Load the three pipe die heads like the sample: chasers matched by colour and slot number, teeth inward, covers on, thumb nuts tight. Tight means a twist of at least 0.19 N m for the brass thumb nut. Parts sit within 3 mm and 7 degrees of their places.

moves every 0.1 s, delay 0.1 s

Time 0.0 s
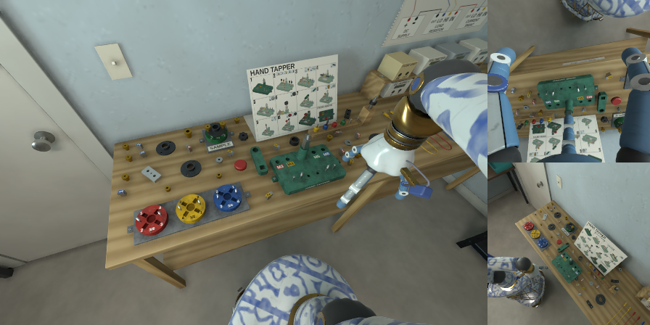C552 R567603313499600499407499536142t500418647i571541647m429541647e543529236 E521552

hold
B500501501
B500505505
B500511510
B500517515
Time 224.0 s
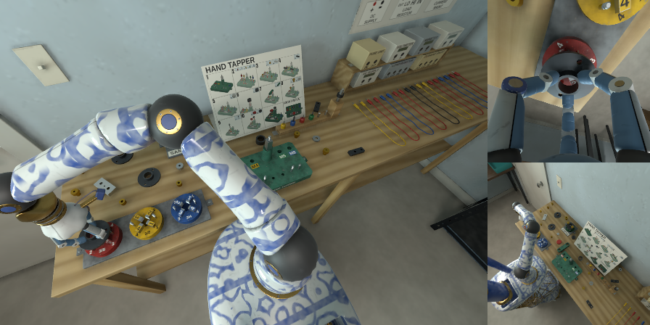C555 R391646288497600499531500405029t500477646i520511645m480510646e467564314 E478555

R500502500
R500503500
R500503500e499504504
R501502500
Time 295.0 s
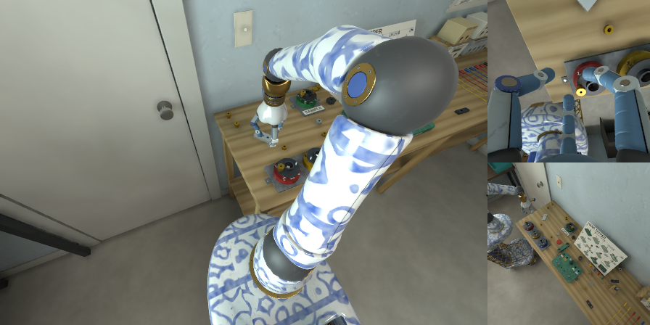C555 R517629367500600500597499476044t500470646i526515647m474515647e537532294 E478555

R480499533500450500500e522523539
R480499533501450500500e519525539
R480500533501450500500e513527538
R479500533501450500500e506528538
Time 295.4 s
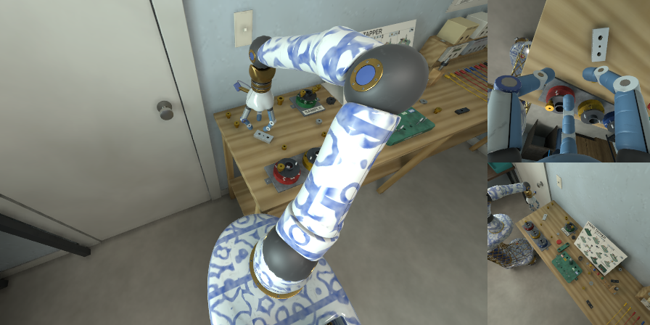C555 R508629381500600500588500548044t500470646i526515647m474515647e546542311 E478555

R480500533500450500500e501529537
R480501533500450500500e497530536
R480503533501450500500e492531535
R480508533501449499500e488532534
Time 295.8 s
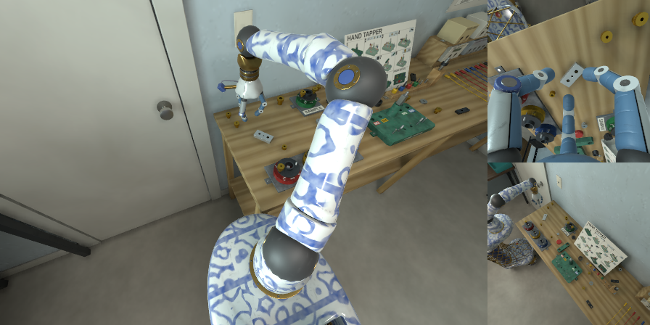C555 R500629395500600499531501595044t500470646i526515647m474515647e547554328 E478555

R480516533501450499500e484534532
R481529532501452500500e483537531
R482539529501456500500e483539527
R487540521501467500500
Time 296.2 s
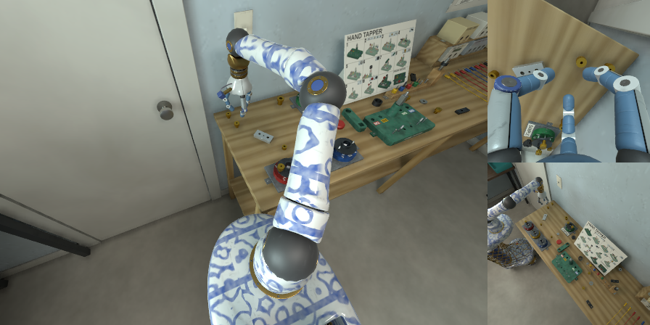C555 R491639409500600499461501592044t500470646i526515647m474515647e540570342 E478555

R492534513501480500500
R497519506502491500500
hold
hold
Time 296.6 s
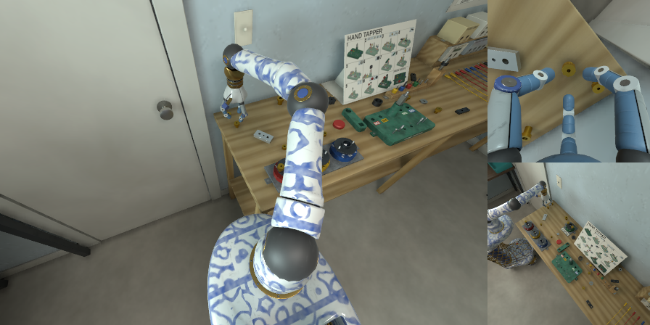C555 R488650414500600499438500578044t500470646i526515647m474515647e536580348 E478555

hold
R500506500
R501513500
R501516500
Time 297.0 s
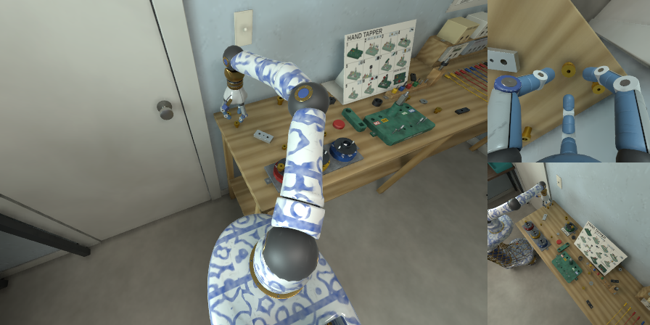C555 R488652414500600500438500579044t500470646i526515647m474515647e536580348 E478555

R501516500
R500515499
R500513499
R500509500
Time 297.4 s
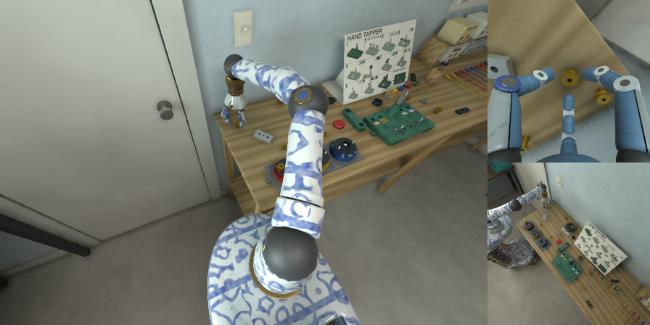C555 R488659414500600500438500579044t500470646i526515647m474515647e537583349 E478555

R500506500
R500503500
R500501500
hold
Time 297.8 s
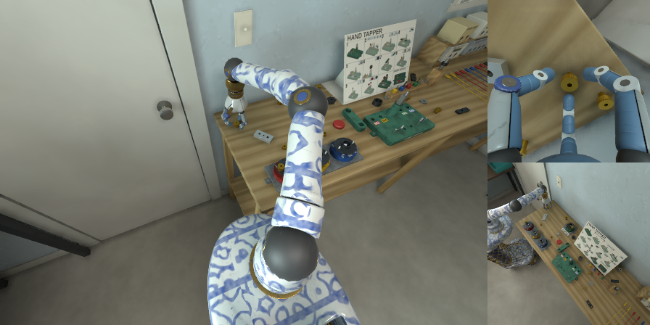C555 R488661414500600500438500579044t500470646i526515647m474515647e537584349 E478555

hold
Rt500504500i495498500m505497500
hold
Rt500504500i495497500m505497500
Rt500504500i495497500m505497500
Rt500504500i495497500m505497500
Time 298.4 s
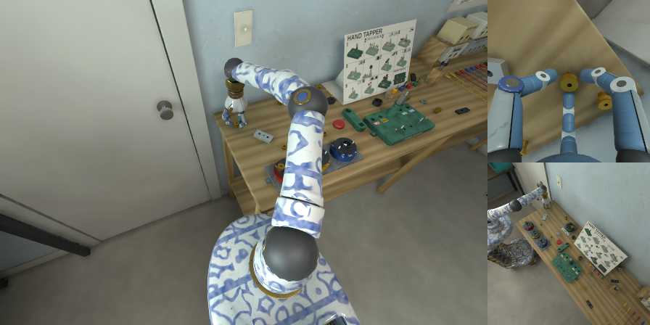C555 R488661414500600500438500579035t500474646i522513647m478512647e537584349 E478555

Rt500504501i495497500m505497500
Rt500504501i495497500m505497500
Rt500505500i495497500m505497500
Rt500506499i499500499m501500499
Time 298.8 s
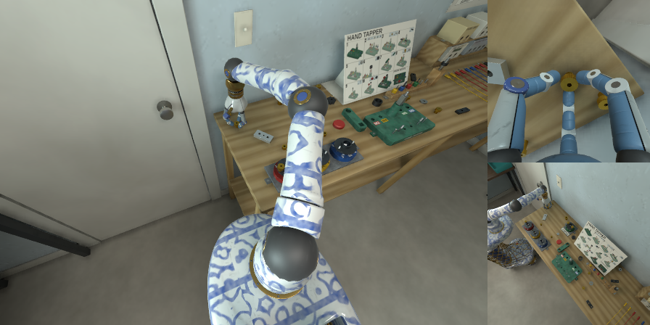C555 R488661414500600500438500579024t500478647i517510647m483509647e537584349 E478555

Rt500506499i500500499
Rt500508497i488493494m512494494
Rt500514493i478487488m523487487
Rt500520488i471483480m529482480
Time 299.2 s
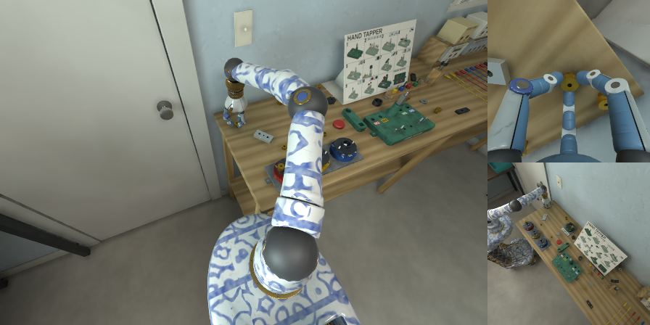C555 R488661414500600500438500579021t500483647i517510647m484510647e537584349 E478555

Ri472484481m528484481
Ri473485482
hold
hold
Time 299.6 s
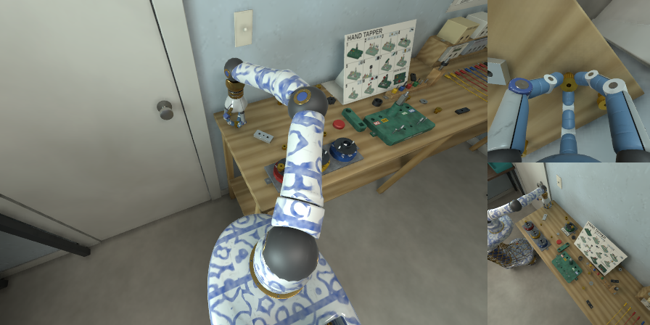C555 R488661414500600500438500579018t500483646i515509646m485508646e537584349 E478555

R500485500e501497499
R500468499500499500500e500490497
R503456496500496500500
R507452492500490499500
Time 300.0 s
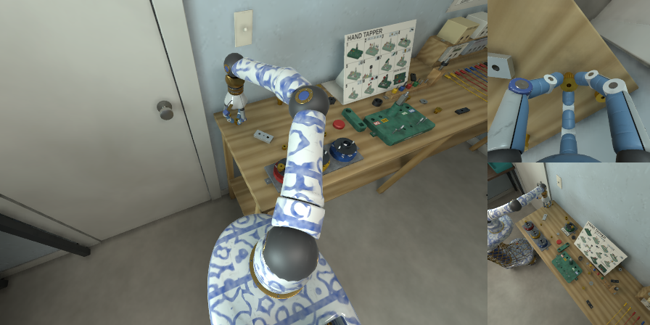C555 R488655414500600501438499578018t500483646i515509646m485508646e537582348 E478555

R516458482499476499500
R525470473499462499500e533482481
R531482467499454500500e543487478
R533491465499450500500e544492476
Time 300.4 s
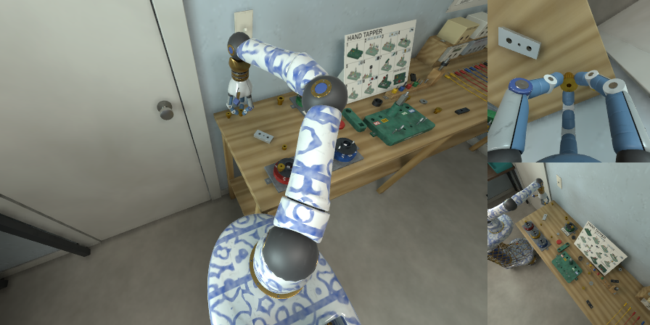C555 R495638407500600501416500554018t500483646i515509646m485508646e545572342 E478555

R533496464499449499500e543496475
R533499464499449499500m528486481e542501474
R533500464499449499500e541505474
R534501464499449499500e540508472
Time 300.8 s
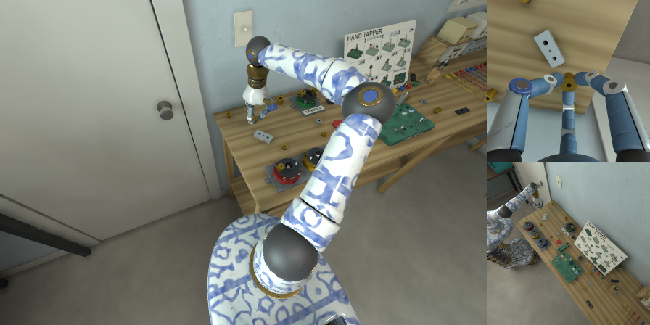C555 R509635392500600501401500483018t500483646i515509646m485508646e564570331 E478555

R534501464498449499500e538511472
R533501464498449499500e536514471
R533500464498449499500e535517469
R533500464499449499500e533520468
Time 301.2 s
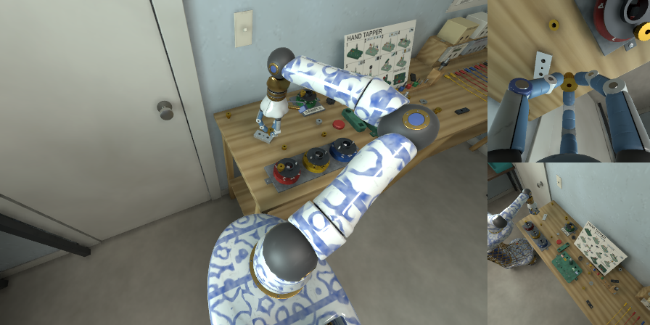C555 R523635377500600501439500420018t500484646i515509646m486508646e580574318 E478555

R533501464499450499500e531523467
R532501465499451499500i472486482
R529503469498455499500
R524507474498463500500
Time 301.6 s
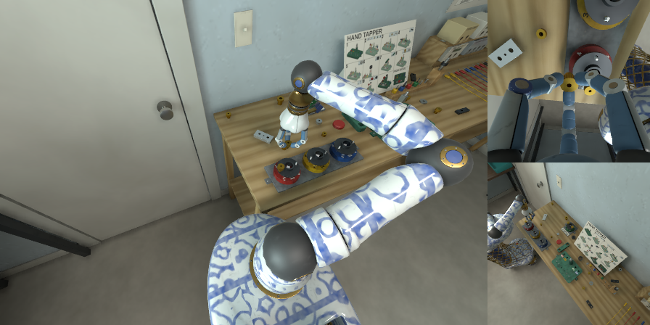C555 R537635362500600501509501400018t500484646i515509646m485509646e594583304 E478555

R516516483499475500500
R509522491499486500500e509521492
R503516496e504514499
hold
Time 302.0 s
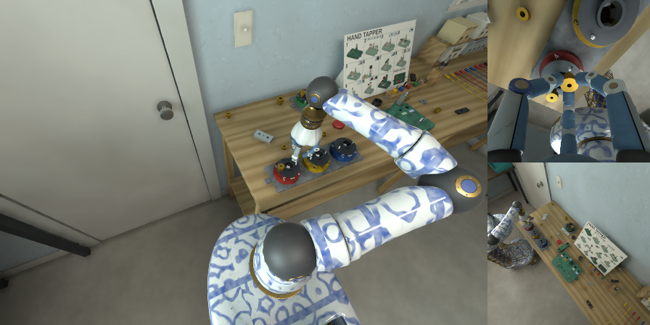C555 R544641354500600500547500412018t500484646i515509646m485509646e600592296 E478555

R500501499
R500500500
hold
hold
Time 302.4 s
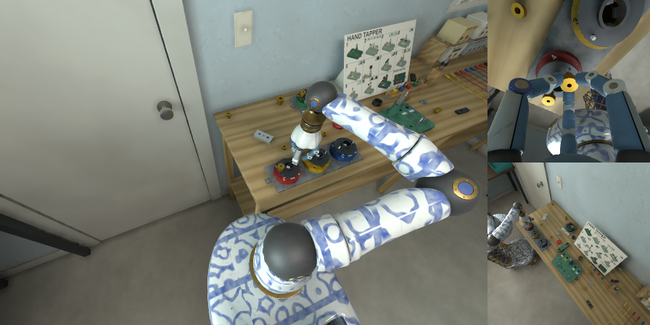C555 R545643354500600500547500412018t500484646i515509646m485509646e600593296 E478555

R500502501
R500504502t500519490i472485481m528486482
R500504501
R500503500
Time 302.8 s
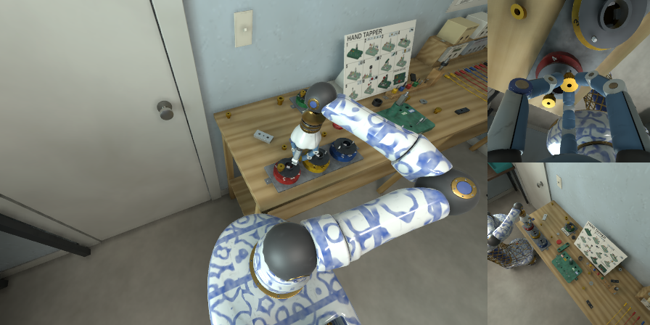C555 R545644354500600499547500412018t500484646i515509646m485509646e600593296 E478555

R500503500
R499503500
R499503500
R500503500
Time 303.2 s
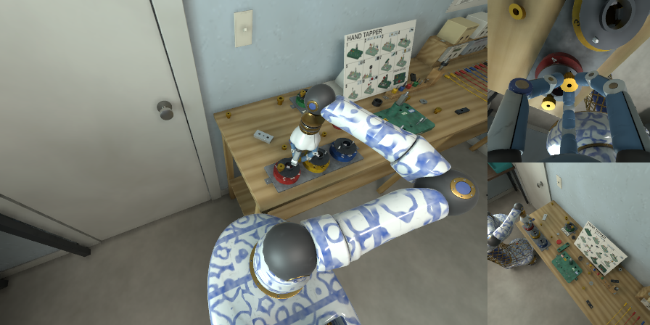C555 R544646354500600499547500412018t500484646i515510646m485509647e600594296 E478555

hold
hold
hold
R499501500
R498502501
